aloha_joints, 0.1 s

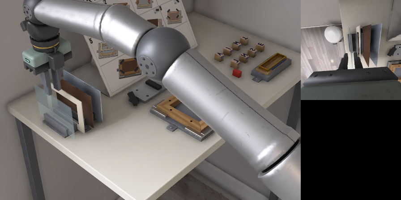R joints -6 59 -5 40 5 81 2, 747 46 991, 0 0 -100, 1 -100 0, 18. Torso joints 522. Camera -93 570 1665, 55 -58 -60, -72 -69 0
[-0.097, 1.038, -0.095, 0.690, 0.081, 1.411, 0.027, 0.16, 0.522]

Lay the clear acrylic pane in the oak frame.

[-0.098, 1.045, -0.093, 0.728, 0.081, 1.368, 0.025, 0.15, 0.522]
